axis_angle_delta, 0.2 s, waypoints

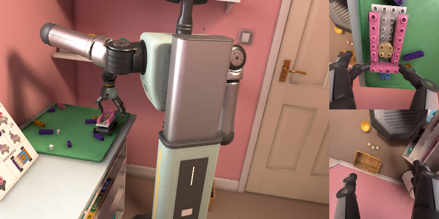R 348 -157 8, 0 0 -100, 0 100 0, 126, tips 0 -75 145, 23 74 147, 0 74 147, -23 74 147. L 422 215 86, 2 -2 -100, 46 89 0, 57, tips 0 39 139, 23 -78 145, 0 -36 138, -23 -79 145. Base. Camera -959 452 716, 85 -34 -39, -33 -94 9

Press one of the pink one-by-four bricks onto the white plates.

right position: 0.0 0.0 0.0; rotation: 0.77 -0.54 -0.35 0.1
left position: 0.1 -0.1 -0.6; rotation: 0.37 -0.93 0.00 0.4; gripper: 4.2; thumb: 0.0 -2.4 -0.9; index: 0.0 0.0 0.0; middle: 0.0 3.3 -1.4; ring: 0.0 -0.1 0.0
base: 0.0 0.0 0.0
